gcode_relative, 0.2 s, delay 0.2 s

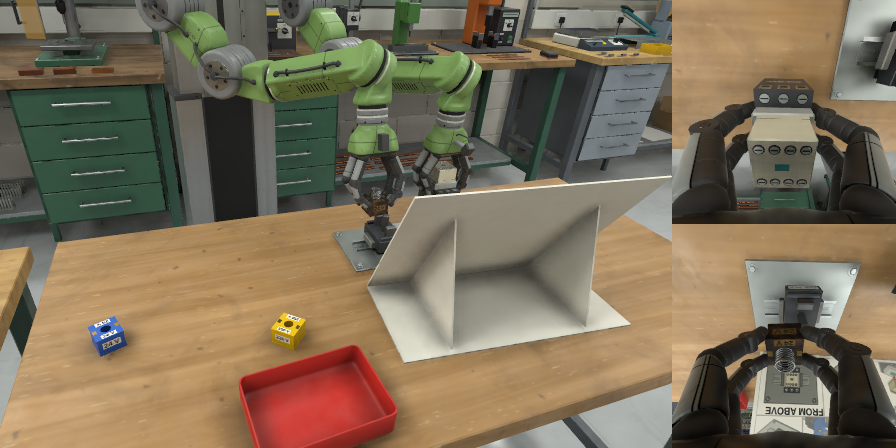R 508 138 117, 23 -2 -97, 9 100 0, 34, tips 18 -24 146, 18 26 146, -18 26 146, -18 -24 146. L 454 346 82, 0 0 -100, -14 -99 0, 49, tips 18 31 146, 18 -34 146, -18 -34 146, -18 31 146. Base. Camera 1198 -315 536, -76 41 -50, 45 89 4

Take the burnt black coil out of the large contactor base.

T1 G91 G1 X-1.5 Y-43.9 Z-6.3 A-0.2 B-0.1 C3.6 S18.8
T2 G91 G1 X0.0 Y0.0 Z0.0 A0.0 B0.0 C0.0 S34.1
